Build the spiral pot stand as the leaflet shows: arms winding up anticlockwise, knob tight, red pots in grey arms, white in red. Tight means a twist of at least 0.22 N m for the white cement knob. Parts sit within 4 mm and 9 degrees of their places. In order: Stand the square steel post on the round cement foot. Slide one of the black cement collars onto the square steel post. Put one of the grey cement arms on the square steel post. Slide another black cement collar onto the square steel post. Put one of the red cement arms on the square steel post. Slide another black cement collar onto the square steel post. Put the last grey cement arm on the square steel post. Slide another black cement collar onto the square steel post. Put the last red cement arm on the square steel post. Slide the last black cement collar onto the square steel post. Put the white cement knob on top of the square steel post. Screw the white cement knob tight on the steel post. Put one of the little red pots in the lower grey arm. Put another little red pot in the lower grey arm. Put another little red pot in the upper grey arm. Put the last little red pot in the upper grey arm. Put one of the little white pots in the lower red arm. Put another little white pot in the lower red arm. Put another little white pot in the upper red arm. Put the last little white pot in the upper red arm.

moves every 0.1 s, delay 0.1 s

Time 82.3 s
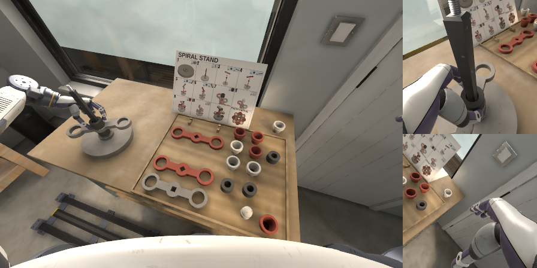C552 R611560294500600500498500600096t515488623i521606624m504606625r487607622l472604602e637568215 L388617354538587469439499421054t515489625i523421626m507420625r490457556l478459552e371570273 E500552

Lt500501500
Lt500498500r500500504l500500503
Lr500500502l500500502
Lr500500502l500500502
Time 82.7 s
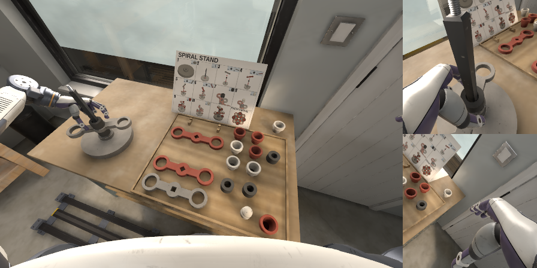C552 R611560294500600500498500600096t515488623i521606624m504606625r487607622l472604602e637568215 L388617354538587469439499421071t515496625i523411626m507411625r490459564l479460557e371570273 E500552

hold
L500499500
L499498502r500501501
L492496510
L486493520
L492487530500498500500
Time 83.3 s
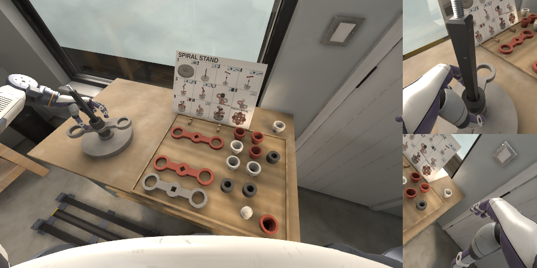C552 R611560294500600500498500600096t515488623i521606624m504606625r487607622l472604602e637568215 L387616355538587469439499421070t515496624i523411626m507411625r490460566l479461559e372570275 E500552

L505481536500496500500
L523476537500494501500
L535474535500493501500
L542474534501492502500
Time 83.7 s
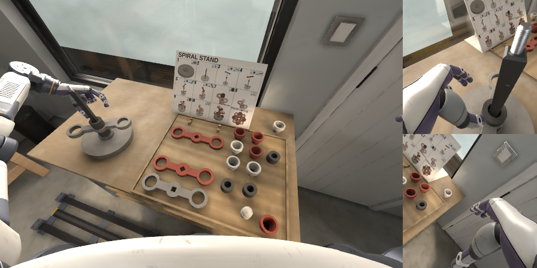C552 R611560294500600500498500600096t515488623i521606624m504606625r487607622l472604602e637568215 L387610368540587471443499418070t515496624i523411626m507411625r490460566l479461559e381566288 E500552

L543474534501492501500
L542474535501492501500e515487517
L542474534501492501500
L544474533501491501500
